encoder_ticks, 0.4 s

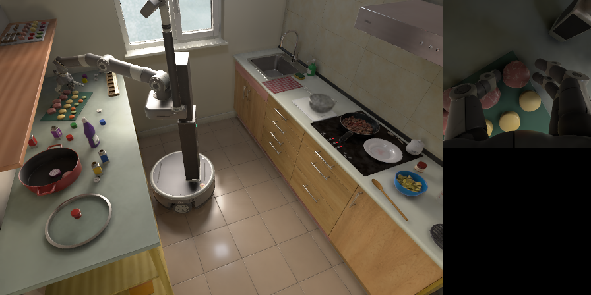R joints 18 72 2 30 -28 68 91, 882 -282 33, 30 -20 -93, -55 -84 0, 65, tips 0 -45 176, 30 43 178, 0 43 178, -30 125 157. Torso joints 801. Base. Camera -294 1589 1122, -3 -73 -68, -100 4 0
2249,2868,2073,2392,1731,2816,3085,65,0,-45,176,30,43,178,0,43,178,-30,125,157,801,0,0,2048

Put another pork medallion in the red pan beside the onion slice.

2249,2867,2073,2394,1731,2814,3086,54,0,-37,176,30,35,178,0,35,178,-30,124,157,801,0,0,2048
